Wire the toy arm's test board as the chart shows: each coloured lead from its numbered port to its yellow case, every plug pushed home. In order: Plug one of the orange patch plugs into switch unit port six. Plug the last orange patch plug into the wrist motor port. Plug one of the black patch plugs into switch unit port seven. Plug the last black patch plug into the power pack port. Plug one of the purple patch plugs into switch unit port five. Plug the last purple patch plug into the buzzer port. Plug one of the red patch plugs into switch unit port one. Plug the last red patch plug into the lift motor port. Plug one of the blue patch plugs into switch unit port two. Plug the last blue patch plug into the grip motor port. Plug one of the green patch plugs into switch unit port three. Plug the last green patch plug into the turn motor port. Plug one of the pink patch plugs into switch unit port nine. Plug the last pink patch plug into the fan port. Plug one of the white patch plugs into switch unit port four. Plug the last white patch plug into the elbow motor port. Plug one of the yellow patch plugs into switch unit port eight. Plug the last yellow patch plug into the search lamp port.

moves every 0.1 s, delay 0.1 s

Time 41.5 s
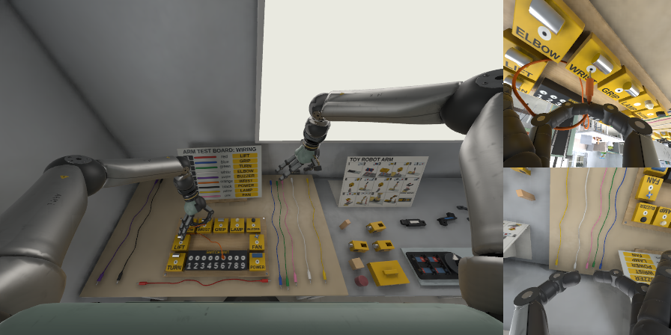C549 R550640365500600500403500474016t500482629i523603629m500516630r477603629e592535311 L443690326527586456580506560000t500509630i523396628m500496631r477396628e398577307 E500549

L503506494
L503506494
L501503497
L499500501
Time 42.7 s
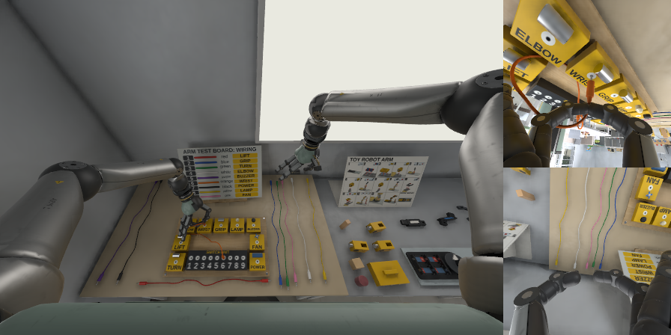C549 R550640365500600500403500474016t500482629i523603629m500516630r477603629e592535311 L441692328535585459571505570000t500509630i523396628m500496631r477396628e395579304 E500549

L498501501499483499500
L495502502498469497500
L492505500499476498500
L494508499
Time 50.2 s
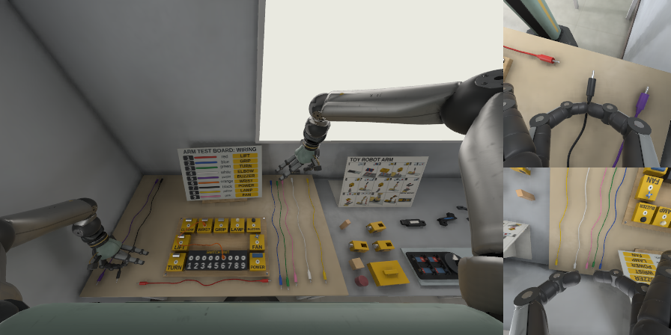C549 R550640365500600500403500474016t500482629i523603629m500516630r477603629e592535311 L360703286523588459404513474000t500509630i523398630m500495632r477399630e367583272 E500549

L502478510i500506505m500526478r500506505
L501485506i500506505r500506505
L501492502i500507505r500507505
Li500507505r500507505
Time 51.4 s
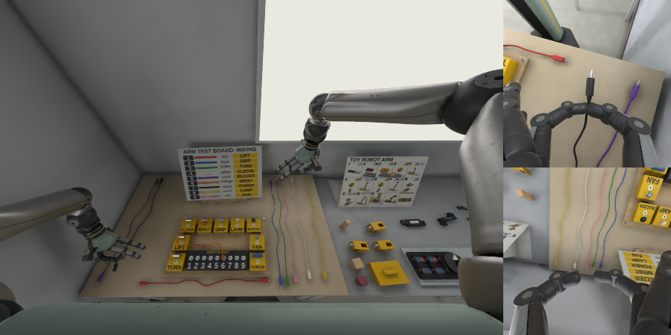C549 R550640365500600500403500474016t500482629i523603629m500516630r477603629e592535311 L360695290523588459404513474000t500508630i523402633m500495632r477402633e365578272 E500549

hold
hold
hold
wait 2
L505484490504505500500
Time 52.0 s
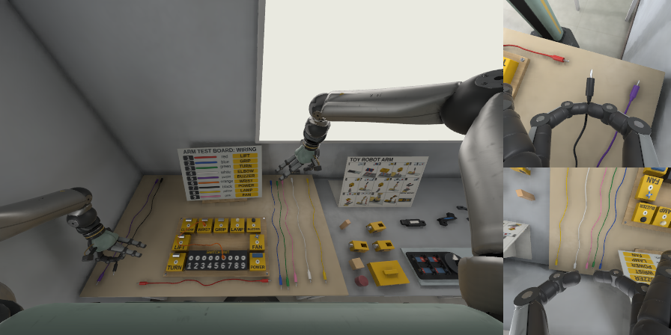C549 R550640365500600500403500474016t500482629i523603629m500516630r477603629e592535311 L360695290523588459404513474000t500508630i523397628m500495632r477397628e365578272 E500549

L509468482510511500500
L512458476513514500500
L513456474514516500500
L514454473515518500500
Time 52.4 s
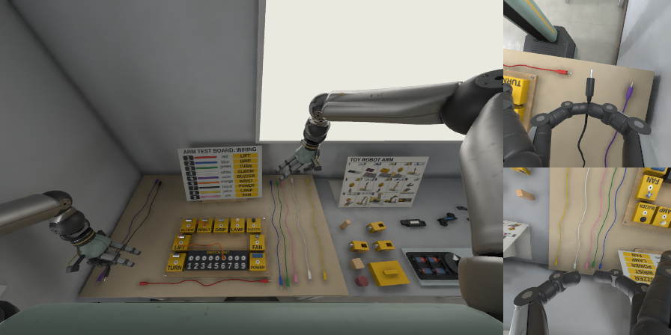C549 R551640365500600500403500474016t500482629i523603629m500516630r477603629e592535311 L364682283517593468401515492000t500508630i523397628m500495632r477397628e356566255 E500549

L515451473515520501500
L516450472515521503500
L516449470515522504500
L514454472512520504500
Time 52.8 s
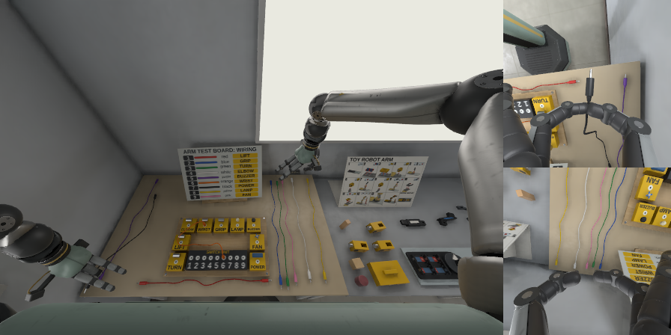C549 R551640366500600500403500474016t500482629i523603629m500516630r477603629e592535312 L369662272507599487403509524000t500508630i523397628m500495632r477397628e353551225 E500549

L512460476510517503500
L515477494507511501500
L521497518505505499500
L527511538504502497500
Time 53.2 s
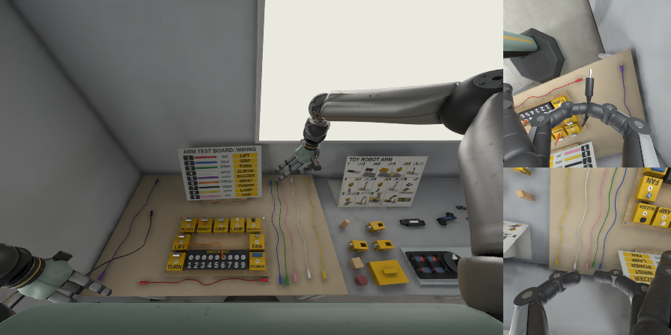C549 R550640366500600500403500474016t500482629i523603629m500516630r477603629e591535313 L374648268501600501411501545000t500508630i523397628m500495632r477397628e358542204 E500549

L531515547504501495500
L533515548505502494500
L533515546506502495500
L534514545506502495500
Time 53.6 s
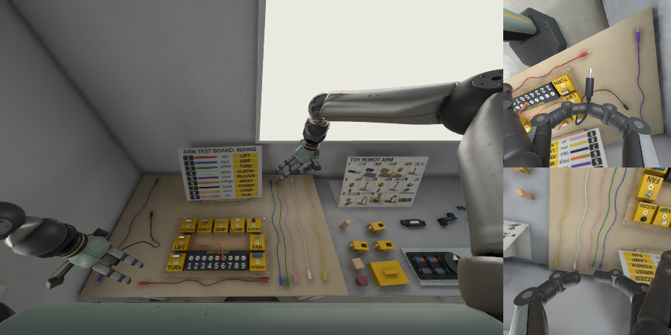C549 R550640366500600500403500474016t500482629i523603629m500516630r477603629e592535311 L388655287508599507412504548000t500508630i523397628m500495632r477397628e353549220 E500549

L534514546506502495500
L536515546507501495500
L538515544507501495500
L544513534507502495500
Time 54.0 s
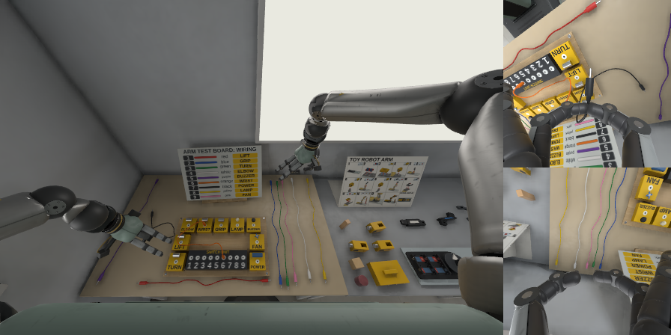C549 R550640366500600500403500474016t500482629i523603629m500516630r477603629e592535312 L403662307516598515414506550000t500508630i523397628m500495632r477397628e352557240 E500549

L553511522507502495500e508516536
L558508505507502495500e509514530
L559504492507502495500
L559503483506502495500
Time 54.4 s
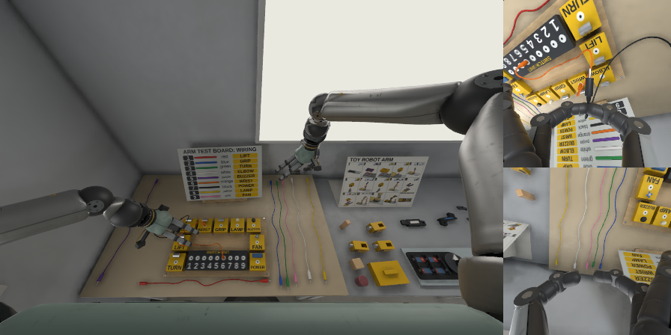C549 R550640365500600500403500474016t500482629i523603629m500516630r477603629e592535311 L426667315524594524416508553000t500508630i523397628m500495632r477397628e355564255 E500549

L559503480506502495500
L559503480507502495500
L558503481507502495500
L559505480507502495500
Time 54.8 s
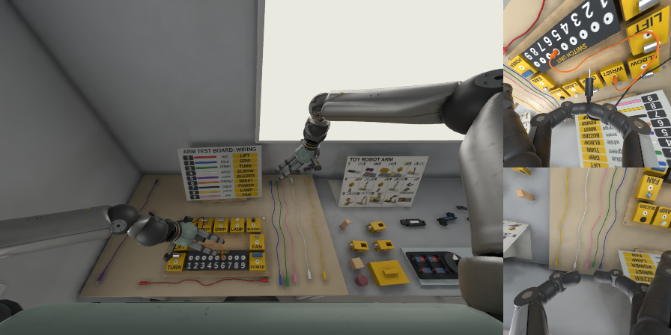C549 R550640365500600500403500474016t500482629i523603629m500516630r477603629e592535312 L451668308531590532418508556000t500508630i523397628m500495632r477397628e359572264 E500549

L558507480506502496500e524535524
L551518483506501496500e525538517
L540534487505501496500
L523543490504501497500
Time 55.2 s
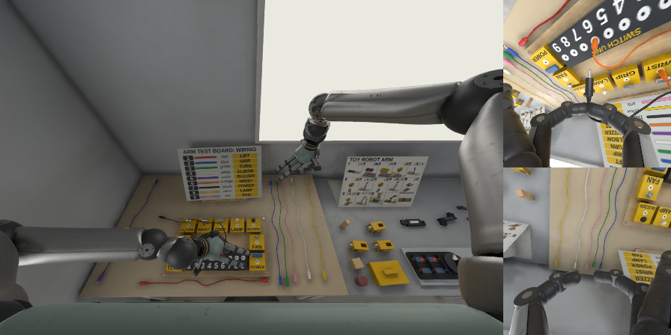C549 R550640365500600500403500474016t500482629i523603629m500516630r477603629e591535312 L474675301537585538419509558000t500508630i523397628m500495632r477397628e369588273 E500549

L508542495
L500530499
L498514500
hold
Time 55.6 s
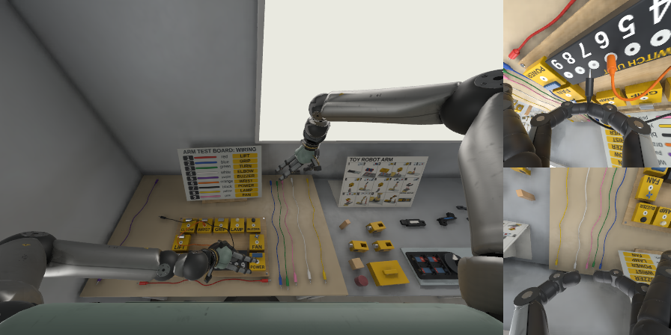C549 R550640365500600500403500474016t500482629i523603629m500516630r477603629e591535312 L478690299539583540420509559000t500508630i523397628m500495632r477397628e376600272 E500549

hold
L500499499
hold
hold
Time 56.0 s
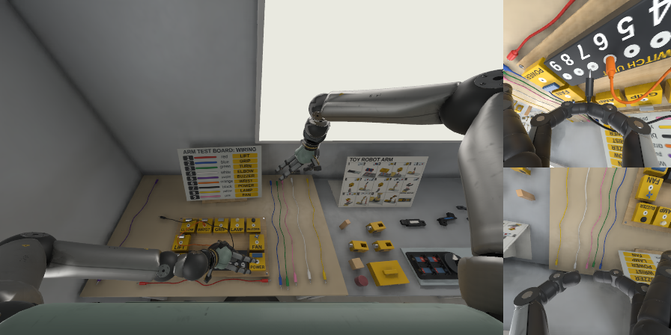C549 R550640365500600500403500474016t500482629i523603629m500516630r477603629e591535312 L478690299539583540420509559000t500508630i523397628m500495632r477397628e376601271 E500549

hold
hold
L500502500500501502500
L499504501500502504500
L500505502500502503500
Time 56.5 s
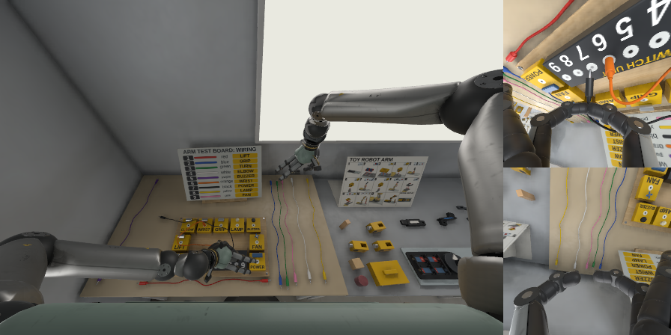C549 R550640365500600500403500474016t500482629i523603629m500516630r477603629e591535312 L478691300538583540420507560000t500508630i523397628m500495632r477397628e376601271 E500549

L503505503
L504506503
L503506503
L500504500
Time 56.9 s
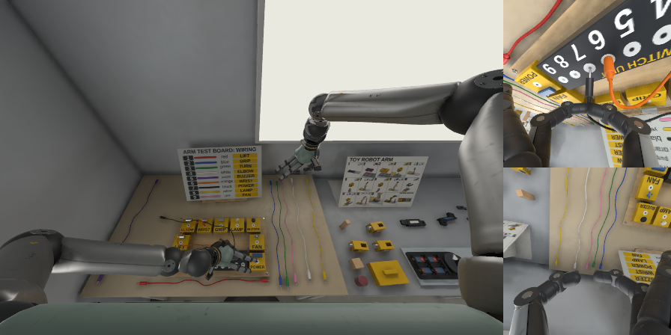C549 R550640365500600500403500474016t500482629i523603629m500516630r477603629e591535312 L479693301537584540421506561000t500508630i523397628m500495632r477397628e378602273 E500549

L498500496
L497498493
L496497491
L495497490501500500500
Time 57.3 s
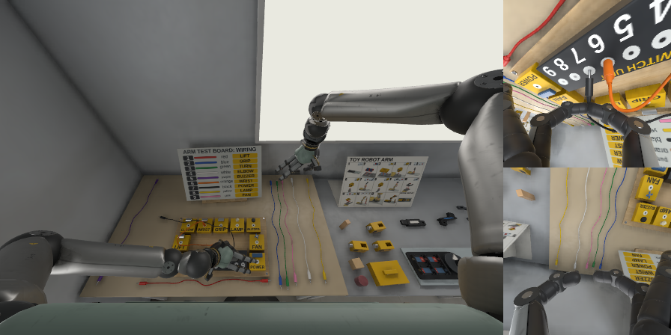C549 R550640365500600500403500474016t500482629i523603629m500516630r477603629e591535312 L478693300537584540421506561000t500508630i523397628m500495632r477397628e378602273 E500549

L494499490502500499500
L496501492
Le500499501
hold
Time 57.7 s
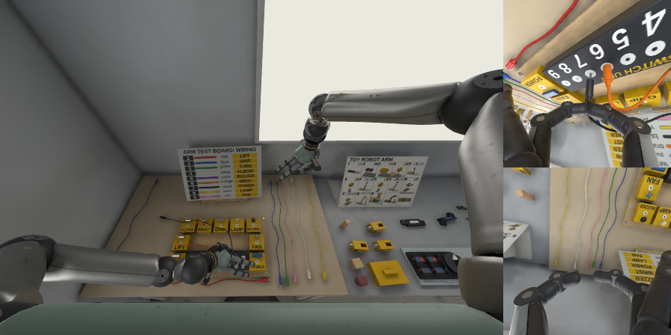C549 R550640366500600500403500474016t500482629i523603629m500516630r477603629e591535312 L477692298538583541421506561000t500508630i523397628m500495632r477397628e375601270 E500549

L499502499
hold
hold
L497503493504500498500
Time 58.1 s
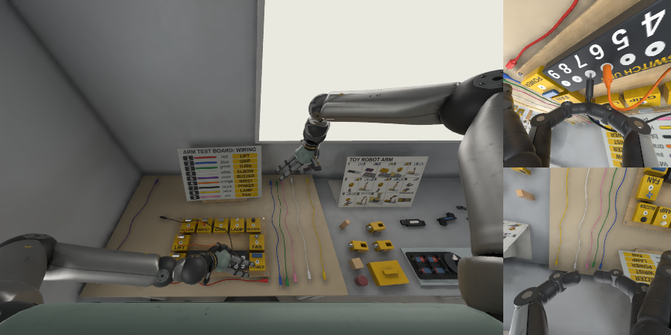C549 R550640365500600500403500474016t500482629i523603629m500516630r477603629e591535312 L477692298538583541421506561000t500508630i523397628m500495632r477397628e376601270 E500549

L494504490507500497500
L493507490505500498500
L495510493
L498510497
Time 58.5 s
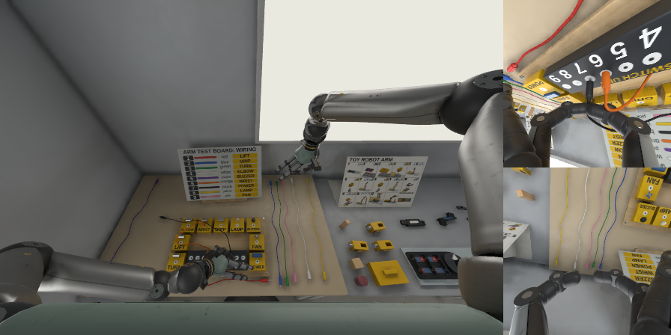C549 R550640366500600500403500474016t500482629i523603629m500516630r477603629e591535312 L475693296541579546421505561000t500508629i523397628m500495632r477397628e375603267 E500549

L498511498
L499511499
L500508499
L500508499
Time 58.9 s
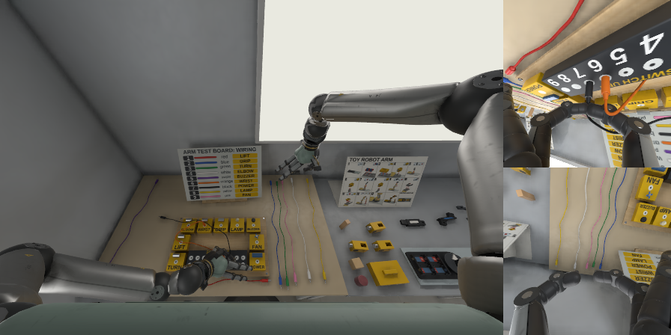C549 R550640366500600500403500474016t500482629i523603629m500516630r477603629e591535312 L475695295541579547421505561000t500508629i523397628m500495631r477397628e375604267 E500549

L500508500
hold
hold
hold
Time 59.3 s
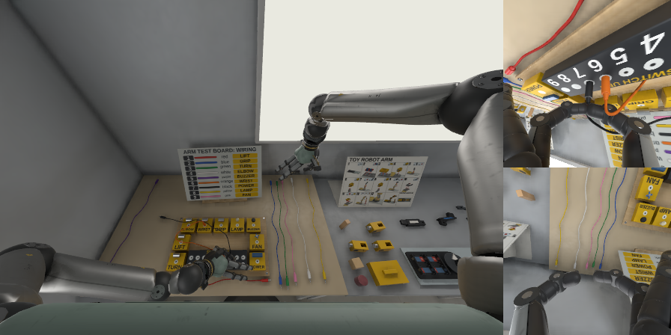C549 R550640366500600500403500474016t500482629i523603629m500516630r477603629e591536312 L475695296541579547421505561000t500508628i523397628m500495631r477397628e375604267 E500549

L500504499t500503501i500501501m500496500r500501501
L500501499t500508501m500491500
L500500500t500512501m500486499
L500499500t500513501m500486499
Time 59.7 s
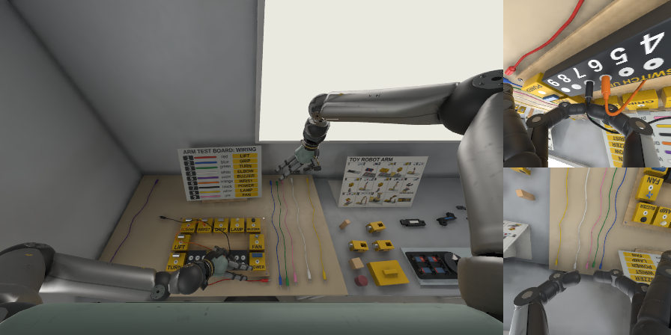C549 R550640366500600500403500474016t500482629i523603629m500516630r477603629e591535312 L475695295540579546421505561002t500511628i523398629m500490630r477398629e375603266 E500549

L500497499t500511501m500495500
L499495498499500500500t500504500m500500501
L492489498495500504500t500499500m500503501e493485510
L485482499490500508500t500497500e491471521
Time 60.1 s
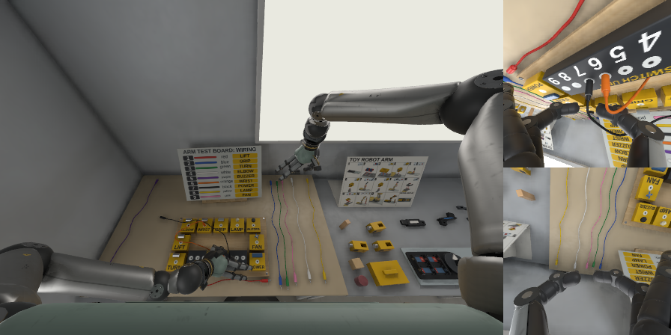C549 R550640366500600500403500474016t500482629i523603629m500516630r477603629e591535312 L474693295540580545421505561021t500521629i523398629m500482631r477398629e375603266 E500549

L481478500488500510500t500497500e493464528
L480479501488500511500e499465532
L480480502489501511500e507468536
L481481503489501511500t500499500e514470540
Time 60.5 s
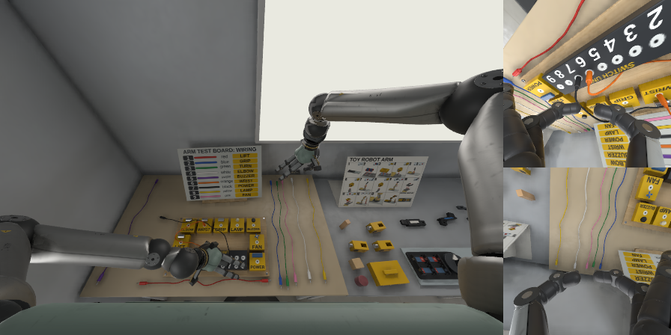C549 R550640366500600500403500474016t500482629i523603629m500516630r477603629e591535312 L467685295528591531421504561017t500518629i523398629m500484631r477398629e372590276 E500549

L480482503488500511500e519470541
L479479505489501511500e519470535
L475469511493505512500
L470461519496510512500
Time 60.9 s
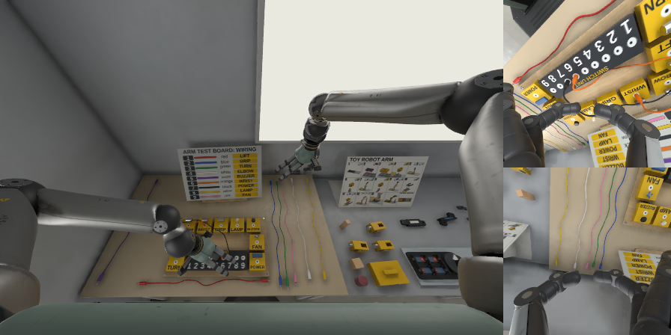C549 R550640365500600500403500474016t500482629i523603629m500516630r477603629e591535311 L457676296515597516422502563016t500518629i523398629m500484631r477398629e377577290 E500549

L461471529497515513500
L454487536498518514500
L451497541497520514500
L452501541497520514500
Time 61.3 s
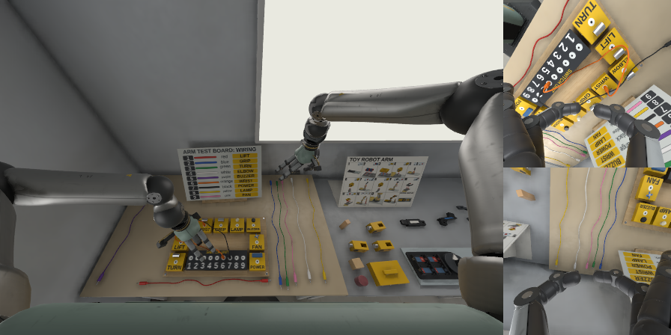C549 R550640365500600500403500474016t500482629i523603629m500516630r477603629e591535312 L440667310500599511440491579016t500518629i523398629m500484631r477398629e374564292 E500549

L453503540496520513500e504487506
L453502540495520513500e507488509
L454502540495519513500
L453503540495519513500
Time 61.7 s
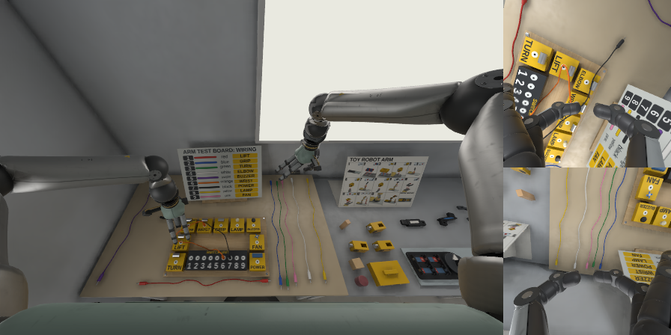C549 R550640365500600500403500474016t500482629i523603629m500516630r477603629e592535311 L419668328484599507468488594016t500518629i523398629m500484631r477398629e375559292 E500549

L452504540494520512500
L454506539493519512500
L458518535492519512500
L465532530491519512500
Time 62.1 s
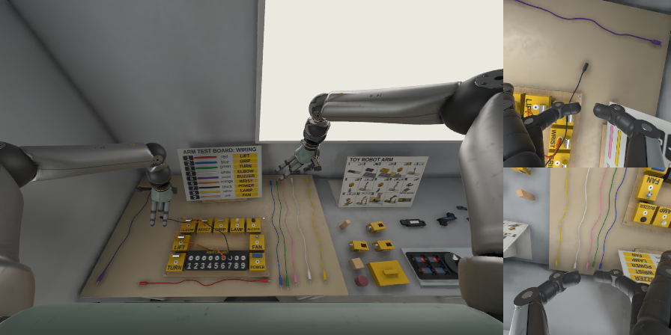C549 R550640365500600500403500474016t500482629i523603629m500516630r477603629e592535311 L398671345469595503498496600016t500518629i523398629m500484631r477398629e380558298 E500549

L479546519491518511500
L492555509492516510500e542545518
L499555501495512507500e536548510
L502545498497507504500e528543502
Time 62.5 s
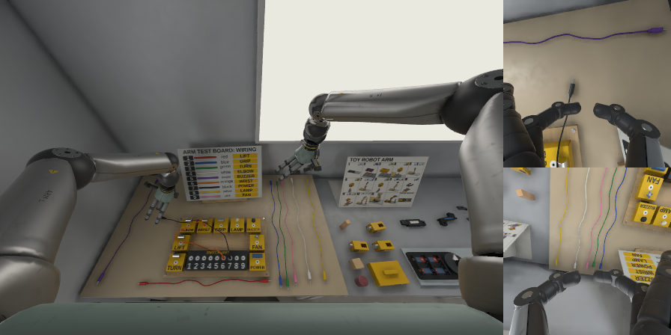C549 R550640365500600500403500474016t500482629i523603629m500516630r477603629e592535311 L389692352456590500522511597016t500518629i523398629m500484631r477398629e395571306 E500549

L501526497e516528499
hold
L501501498
hold
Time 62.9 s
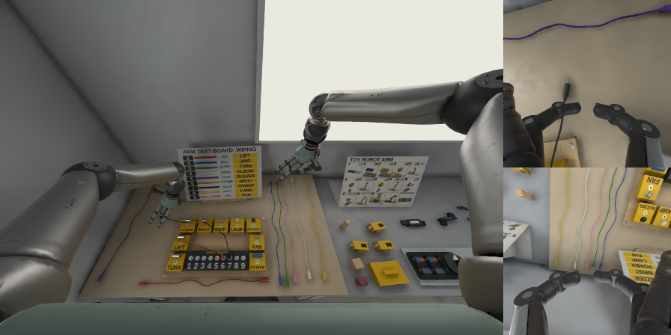C549 R550640365500600500403500474016t500482629i523603629m500516630r477603629e592535311 L389701352454589500526513596016t500518629i523398629m500484631r477398629e401582307 E500549

hold
hold
L497500484500503501500
L493501471500506501500
L492503469501506500500
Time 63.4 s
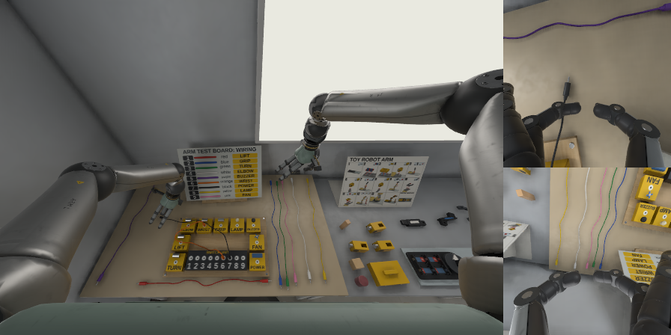C549 R550640365500600500403500474016t500482629i523603629m500516630r477603629e591535311 L389702350454589501527513595016t500518629i523398629m500484631r477398629e399582305 E500549

L495506475501505500500
L497511485
L500514495
L501515500
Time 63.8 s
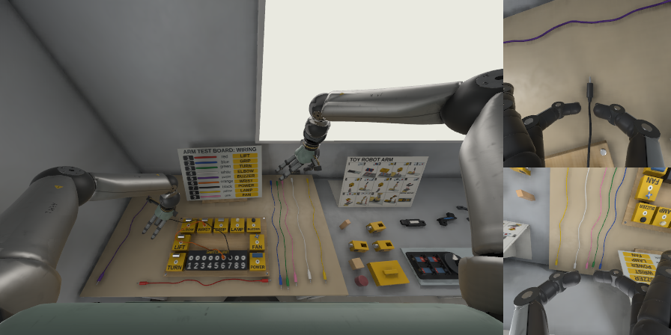C549 R550640365500600500403500474016t500482629i523603629m500516630r477603629e592535312 L387705341453588505534512593016t500518629i523398629m500484631r477398629e392581302 E500549

L501515500
L500513499
L500510498
hold
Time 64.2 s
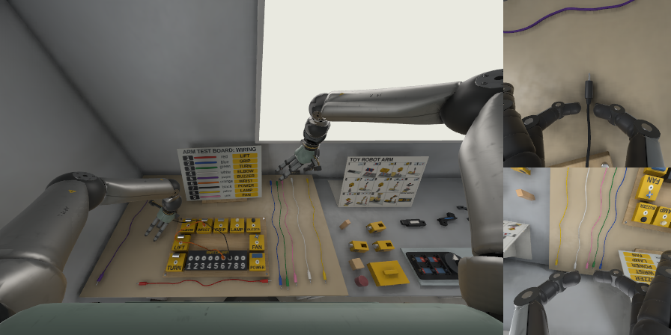C549 R550640365500600500403500474016t500482629i523603629m500516630r477603629e591535311 L386711340453588505534513593016t500518629i523398629m500484631r477398629e395586301 E500549

hold
hold
L501500497m500502500
L501497496t500497502m500505500
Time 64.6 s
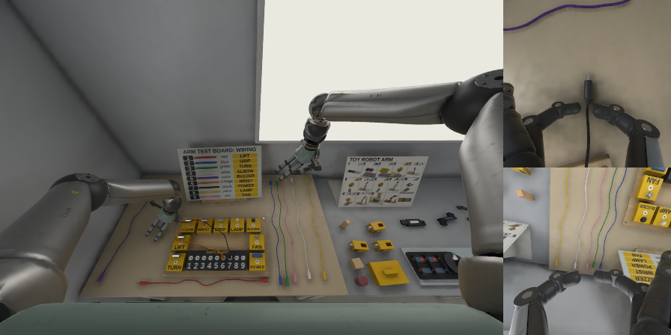C549 R550640365500600500403500474016t500482629i523603629m500516630r477603629e591535311 L386712341453588505534512593015t500516627i523398629m500484631r477398629e395587302 E500549

Lm500505500
L500499498t500496501m500505500
L500500499t500496500m500505500
Lt500496500m500505500
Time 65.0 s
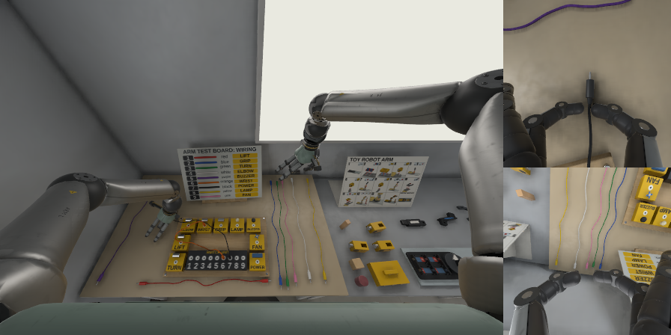C549 R550640365500600500403500474016t500482629i523603629m500516630r477603629e592535311 L387712340454588505534513593007t500514629i523398629m500489631r477398629e395586301 E500549

Lt500496500m500505500
L500498499t500496500m500505500
L500495498t500496500m500506500
L500490499t500495499m500506499
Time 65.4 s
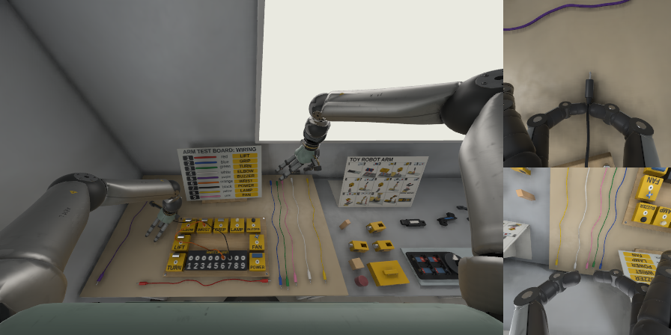C549 R550640365500600500403500474016t500482629i523603629m500516630r477603629e591535311 L387712340453588505534513593000t500511630i523398629m500493631r477398629e395586301 E500549

L503482499t500496497m500507496
L506475497t500489492i500503503m500516488r500503503
L510471495t500484488i500505505m500524480r500505505
L512473494t500484488i500506505m500525480r500506505
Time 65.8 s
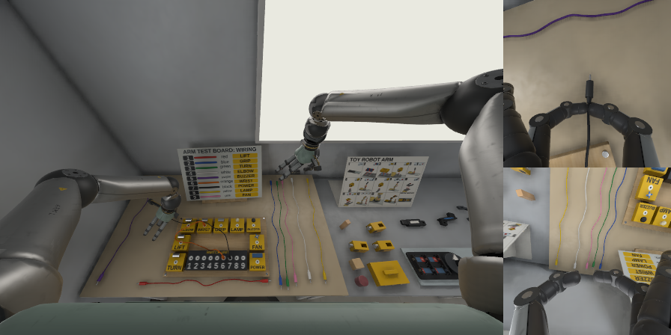C549 R550640365500600500403500474016t500482629i523603629m500516630r477603629e592535311 L388705339454588505534512593000t500510630i523398629m500495631r477398630e392581301 E500549

L510479495i500506505r500506505
L506485497i500506505r500506505
L503492498t500486490i500507505r500507505
Li500507505m500523482r500507505
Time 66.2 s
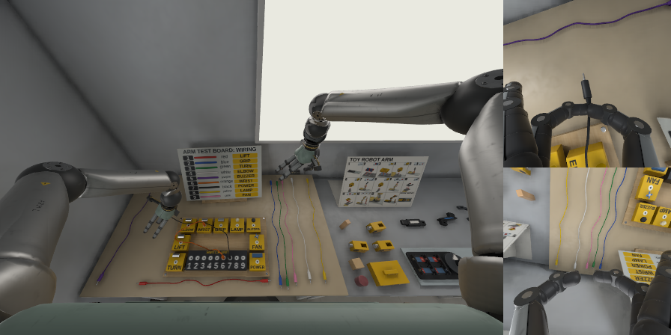C549 R550640365500600500403500474016t500482629i523603629m500516630r477603629e592535311 L392696338454588505534513593000t500508628i523405635m500497630r477405635e389576301 E500549

hold
Li500505503r500505503
Li500493495r500493495
Li500490493r500490493
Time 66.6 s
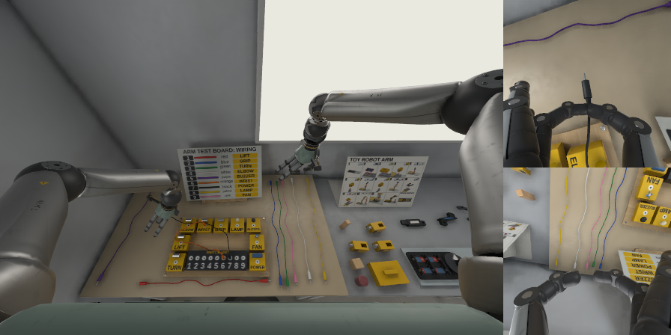C549 R550640365500600500403500474016t500482629i523603629m500516630r477603629e592535311 L392695338453588505534513593000t500508628i523412640m500496630r477412640e389576301 E500549

Li500490492
Li500493494r500493494
Li500495495r500495495
Lr500495495
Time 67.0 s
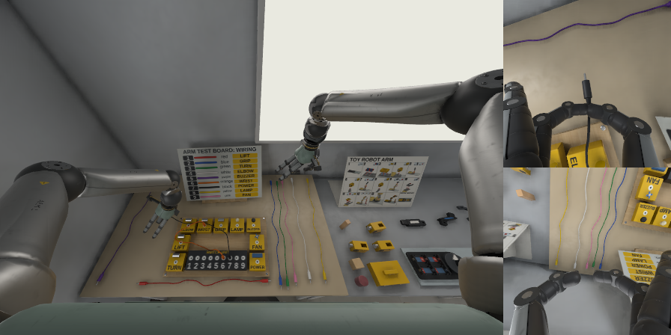C549 R550640365500600500403500474016t500482629i523603629m500516630r477603629e592535311 L392695338453588505534513593000t500508628i523404635m500496630r477403634e389576301 E500549

Lr500495495
hold
hold
Li500495495
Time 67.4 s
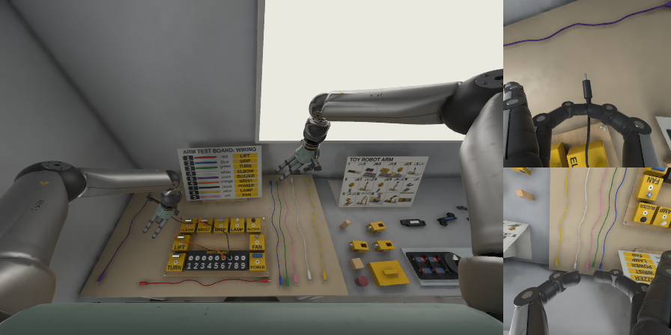C549 R550640365500600500403500474016t500482629i523603629m500516630r477603629e592535311 L392695338453588505534513593000t500508628i523403634m500496630r477402633e389576301 E500549

Lr500495495
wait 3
Li500495495r500495495
L503488496501499498500
L507469491503498495500
L512452487505496491500
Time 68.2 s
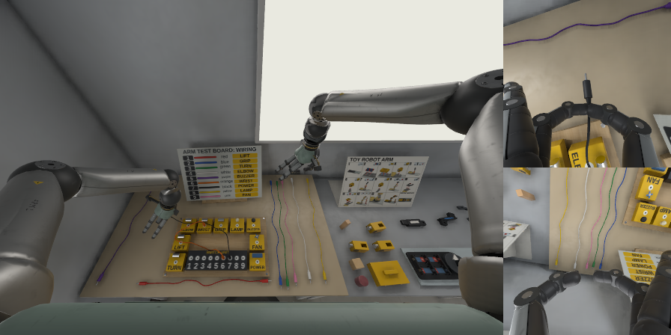C549 R550640365500600500403500474016t500482629i523603629m500516630r477603629e592535311 L393692337455589505533511594000t500508628i523402633m500496630r477401633e388575300 E500549

L515442482506495488500i500495495r500495495
L521447475506494486500
L531459468506494485500
L541476465505494485500r500495495
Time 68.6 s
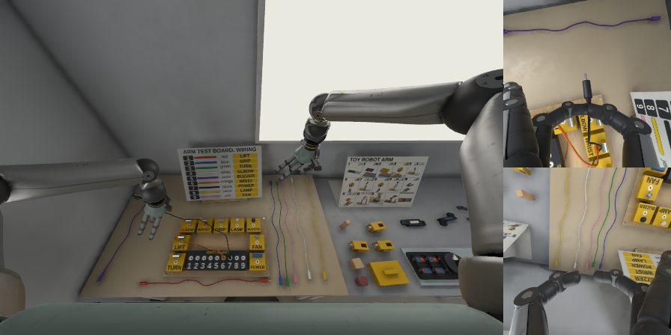C549 R550640365500600500403500474016t500482629i523603629m500516630r477603629e592535311 L401670329471595511527497596000t500508628i523402633m500496630r477401632e372562289 E500549

L552490467505493484500i500495495
L558499473504493484500
L561502476504493485500r500495495e506509508
L563502480504493485500e510511513
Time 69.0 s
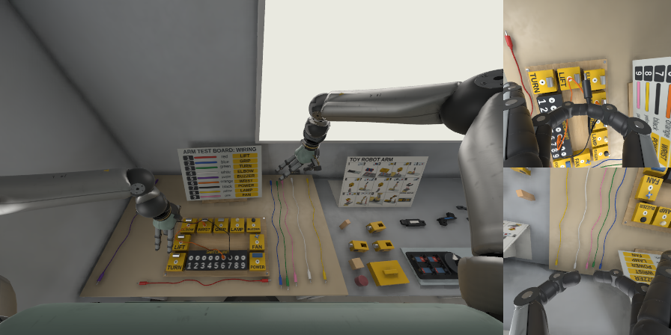C549 R550640365500600500403500474016t500482629i523603629m500516630r477603629e592535312 L424666316492598517515484598000t500508628i523402633m500496630r477401632e367562282 E500549

L564503480504494484500i500495495e512514513
L563503480504494483500r500495495e512516511
L562502480503494483500
L562502480503494483500
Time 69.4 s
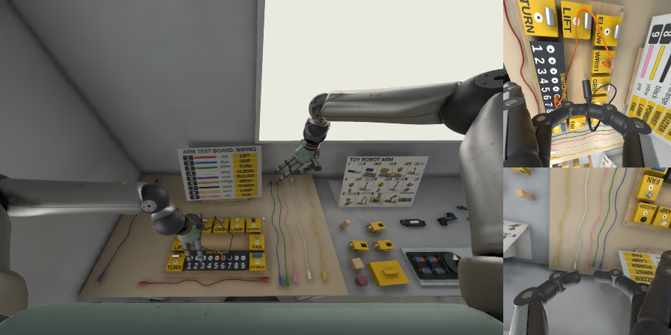C549 R550640365500600500403500474016t500482629i523603629m500516630r477603629e591535311 L451667308512597523500477597000t500508628i523401633m500496630r477400632e372568288 E500549

L562503481502494484500i500495495r500495495
L563503481502494484500
L563502481502494483500r500495495e520532505
L563504480502494483500i500495495r500495495e520536500
